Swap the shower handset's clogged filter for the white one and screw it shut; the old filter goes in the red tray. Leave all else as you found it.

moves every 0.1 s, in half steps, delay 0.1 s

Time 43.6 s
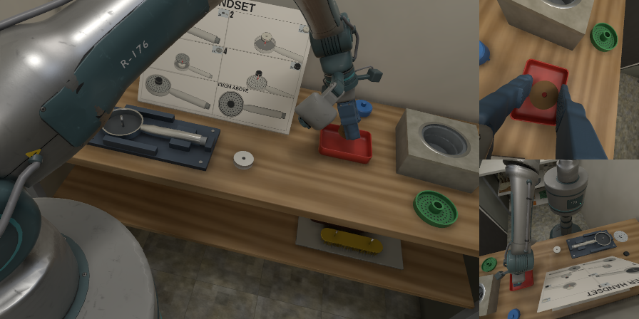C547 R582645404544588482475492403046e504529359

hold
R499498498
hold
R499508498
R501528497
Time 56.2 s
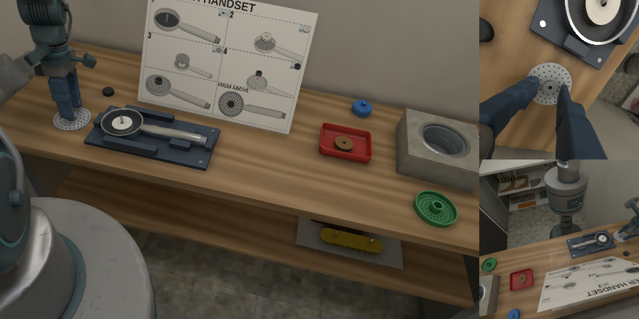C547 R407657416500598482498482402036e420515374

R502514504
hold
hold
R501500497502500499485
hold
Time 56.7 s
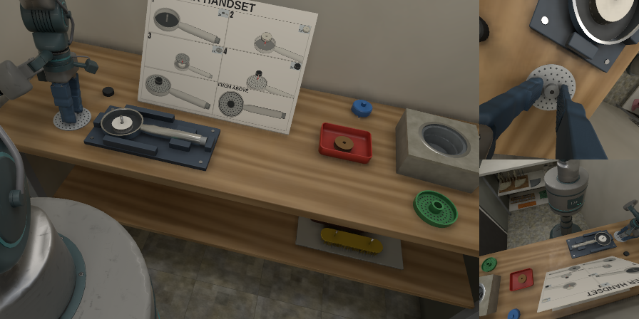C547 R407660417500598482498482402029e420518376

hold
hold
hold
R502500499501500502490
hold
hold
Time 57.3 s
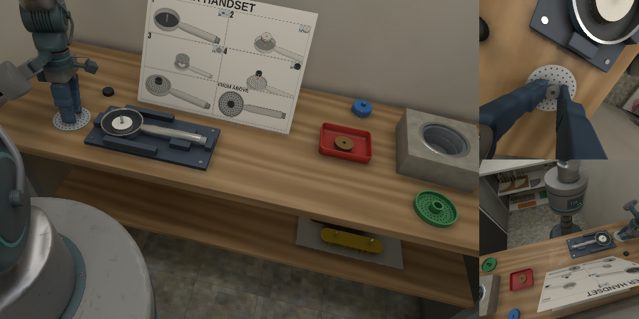C547 R407660417500598482498482402021e420518375

R501476497
R502452499
R509432496500498500500
R521430493498494501500
R545440488500490500500
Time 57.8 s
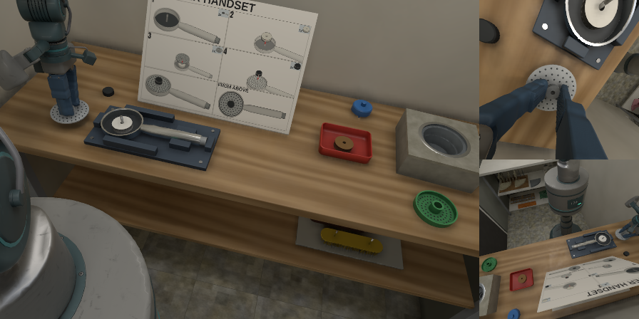C547 R407652417500599483499483401021e421512372

R571458483499484498500
R587480480499480498500
R593494477497480499500
R594502475500480500500
R591502478500480500500
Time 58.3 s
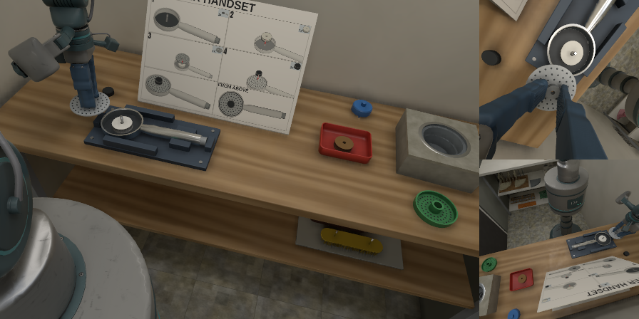C547 R426643413502598483513482402021e431503367

R573502482499482498500
R549502486501488497500
R523500492501494497500
hold
hold
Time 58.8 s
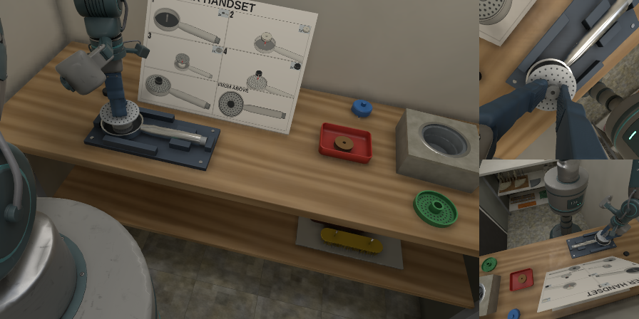C547 R442644409504599483526483405021e440501366

hold
hold
hold
R502506499
R500514500
R500518500
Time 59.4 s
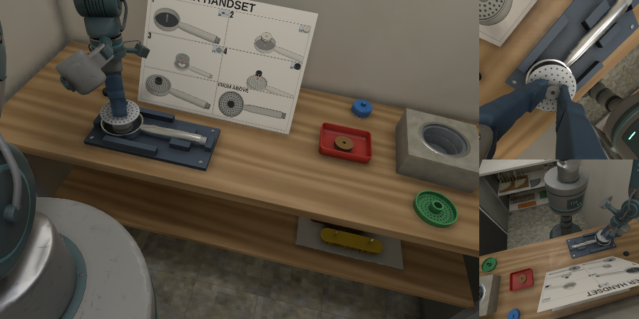C547 R442645409504598483526483405021e440502367

R499516498
R501518497
R501520497
R501518497
R499514498
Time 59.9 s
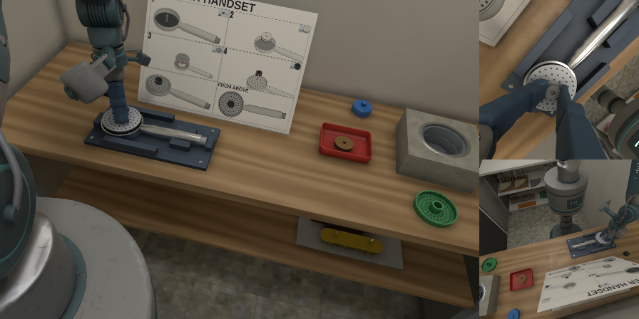C547 R442650409504598483526483405021e440506370

hold
hold
hold
R501498497500500500510
R501498497500500500508
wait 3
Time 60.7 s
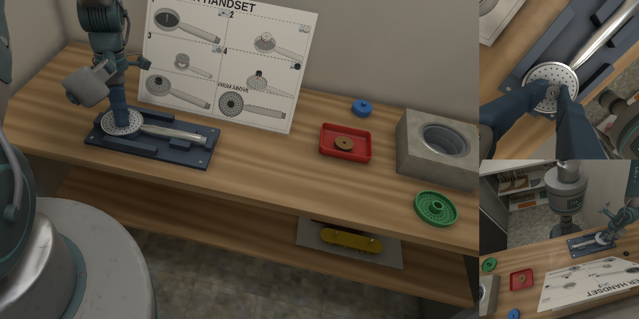C547 R442652409505598483526483405021e440507371

hold
hold
hold
hold
R500498496
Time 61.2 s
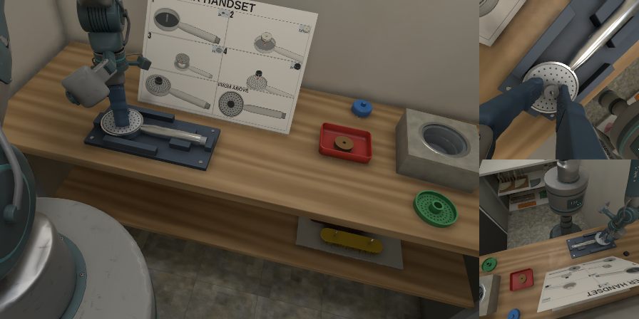C547 R442652409504598483526483405029e440507371

R500492496
R500474496
R500456500
R490456518503494501500
R481470540503488501515
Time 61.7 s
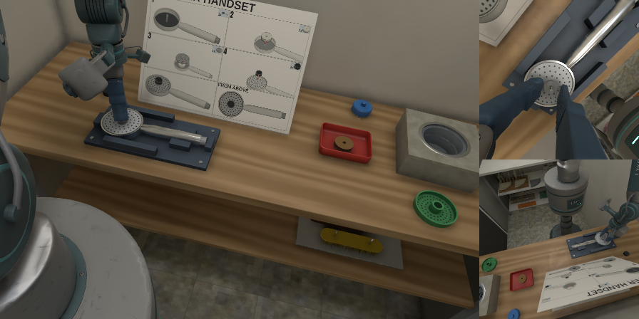C547 R442646409505599484526483405029e440504368

R471492562505484502500
R464508576505480502500
R462518581508478503500
R462520581508476503500
R462520579509478505500
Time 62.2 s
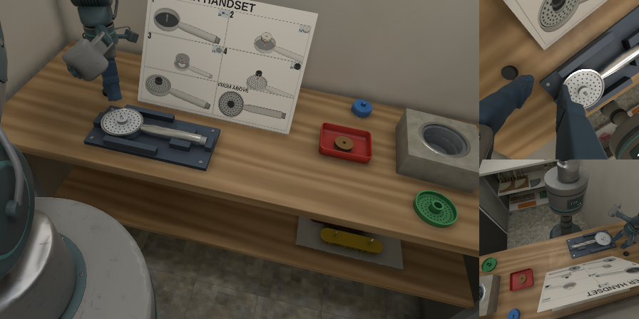C547 R434647428505599489543488410044e435509372

R464518576509480505500
R473516561508484503500
R482510541505488502500
R491504519
R498498505503498501500
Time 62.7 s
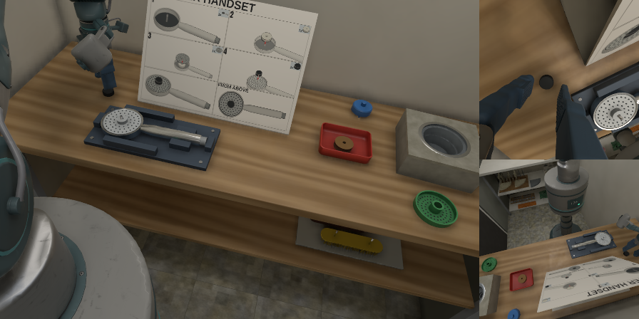C547 R426651444504600494556493418044e431520379

hold
hold
R501516497
R499534498
R499542498
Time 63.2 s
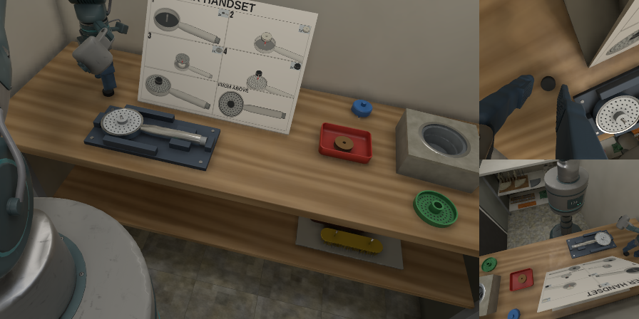C547 R426654444504600495557493418044e431522379

R499534498500500500492
R496522502
R494510507
hold
hold
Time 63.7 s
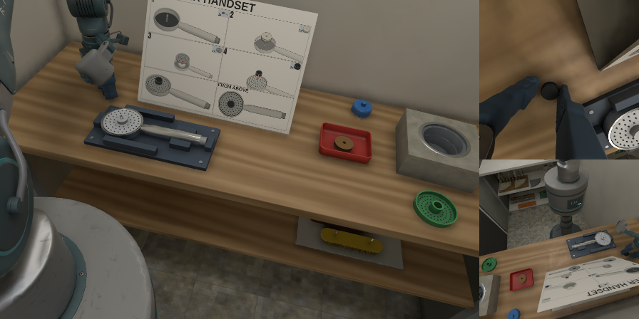C547 R425661445504600494557493418036e430528382

R500498500503500501482
hold
hold
R501498497
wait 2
R501472497
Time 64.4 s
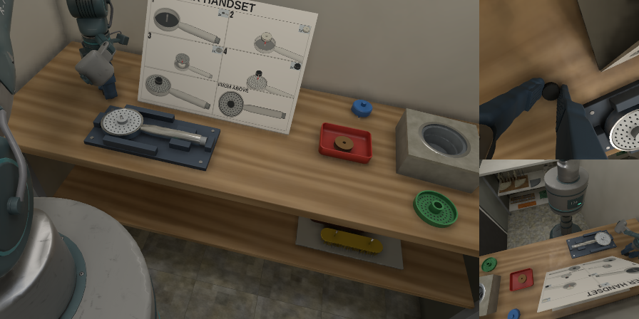C547 R425661445503600495557494418027e430528382

R502446495
R507428486500496500500
R514428474498492501500
R529442449498488501500
R541464426498482501500
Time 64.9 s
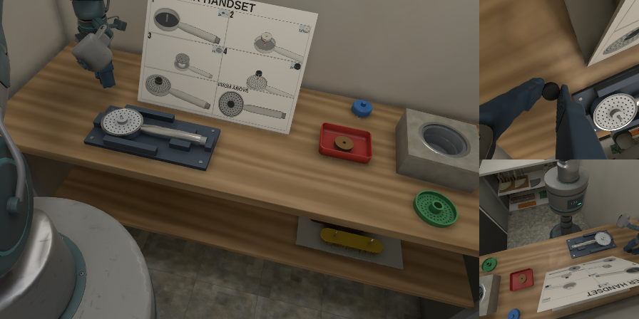C547 R426648443503600496559494420027e432517377

R548484412500478500500
R548494408499478498500
R548500408499478498500
R546502413497478499500
R538502430497482499500
